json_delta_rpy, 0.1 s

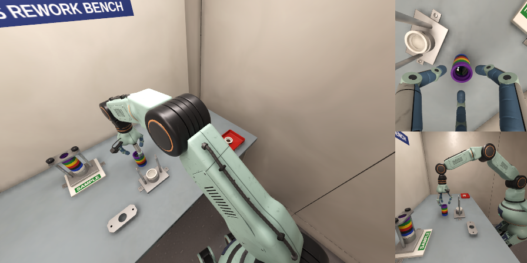R 555 261 965, 0 0 -100, 95 32 1, 63, tips 0 -40 147, 34 20 146, -35 20 146. Base. Camera 47 175 1515, 64 -31 -70, -43 -90 0

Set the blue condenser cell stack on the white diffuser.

{"arm": {"position": {"x": -0.1, "y": 0.0, "z": -8.4}}}
